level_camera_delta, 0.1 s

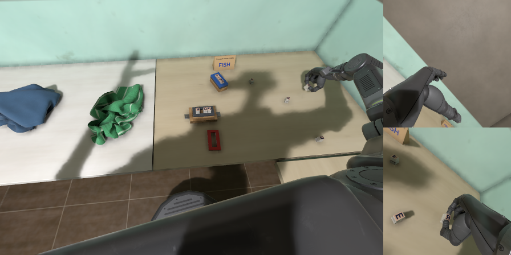R 557 541 551, 0 100 0, -7 0 100, 5, tips 18 32 106, 18 60 108, 6 43 65, -10 41 58, -21 41 52. L -357 103 246, 79 -8 61, 62 11 -78, 96, tips 15 12 123, 21 -106 124, 4 -106 125, -13 -107 122, -28 -104 102. Base. Head -14 57. Camera 1385, 1 86 52, 100 -1 0

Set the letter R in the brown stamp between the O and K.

R500500500500500500495t500504498i501495498m500501499r499500499l500500500 L500500500500500500500 B500500500 E499500
